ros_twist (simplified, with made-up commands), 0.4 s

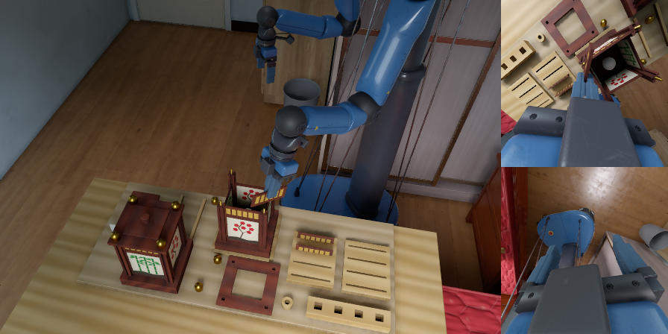R 310 -225 983, 1 0 -100, 0 -100 0, 94. L 521 388 1045, 24 10 -97, 25 -97 -3, 4. Base. Camera 814 1092 1940, -22 -65 -72, -95 32 0

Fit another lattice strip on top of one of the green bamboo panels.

right_twist: {linear: {x: 0.000, y: 0.000, z: 0.000}, angular: {x: 0.00, y: 0.00, z: 0.00}}
right_gripper: {position: 0.094}
left_twist: {linear: {x: 0.144, y: -0.166, z: -0.001}, angular: {x: -0.20, y: 0.28, z: 1.19}}
left_gripper: {position: 0.000}
cmd_vel: {linear: {x: 0.000, y: 0.000}, angular: {z: 0.000}}
